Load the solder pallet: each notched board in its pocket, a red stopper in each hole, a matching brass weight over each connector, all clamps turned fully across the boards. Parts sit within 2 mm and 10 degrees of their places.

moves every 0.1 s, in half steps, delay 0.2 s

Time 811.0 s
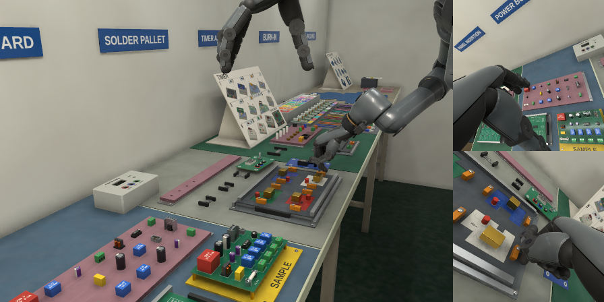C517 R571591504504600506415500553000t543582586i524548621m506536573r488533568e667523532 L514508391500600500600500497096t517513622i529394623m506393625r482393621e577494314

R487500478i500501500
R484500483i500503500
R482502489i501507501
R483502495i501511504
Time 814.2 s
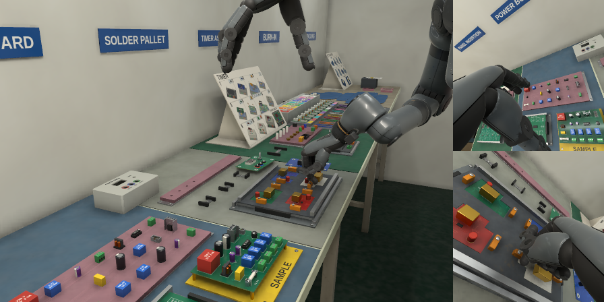C517 R559591481503600506415500553000t543582586i524547620m506536573r488533568e649543521 L514508391499600500600501497096t517513622i529394623m506393625r482393621e577494314

R477504464i500503501
R473504467i500499500
R477502474i500495498
R487500476
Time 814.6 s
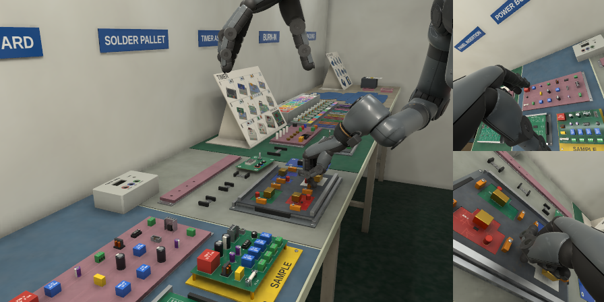C517 R558591475503600506415500553000t543582585i524552622m506536573r488533568e645546518 L514508391499600500600501497096t517513622i529394623m506393625r482393621e577494314

R494500479
R494498479i500497498
R487498476i500496498
R483500477i500495497
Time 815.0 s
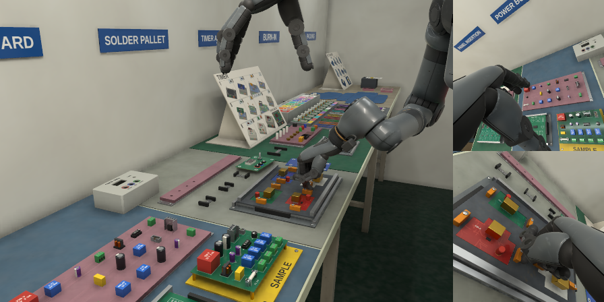C517 R554591470504600507415500553000t543582585i524550621m506536573r488533568e640549514 L514508392500600500600500497096t517513622i529394623m506393625r482393621e577494314

R481502487i500500501
R483502497i501506504
R490502502i501511506
R498504502i501515507
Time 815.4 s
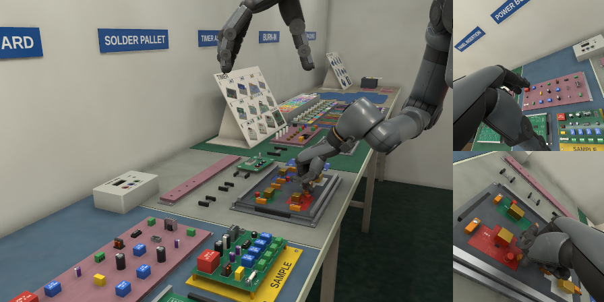C517 R551591466504600506415500553000t543582586i523541617m506536573r488533568e637551511 L514508391500600501600500497096t517513622i529394623m506393625r482393621e577494314

R510502498i501515506
R517498493i501515506
R510484490i501514505e496502499
R497472484 L498500502
